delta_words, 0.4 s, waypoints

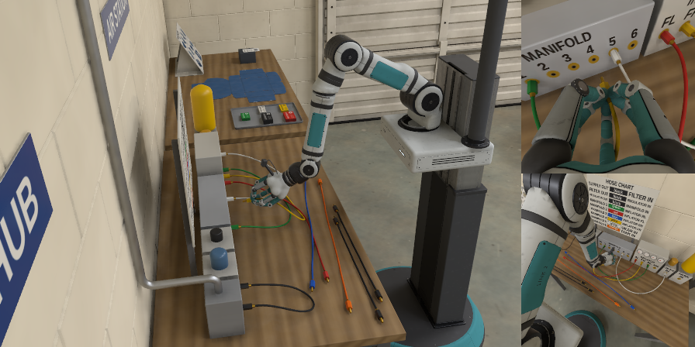R -76 1040 1657, -81 58 12, 57 72 40, 7, tips 0 -11 141, 11 -5 143, 9 7 142, -9 7 142, -10 -5 143. Base. Camera 1118, -3 49 87, 100 5 0

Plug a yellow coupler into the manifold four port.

R left 29 down 14 near 2 tipnear 1 tipleft 2 open 8t500517487i470511473m480477474r521477474l529511473 B500500500
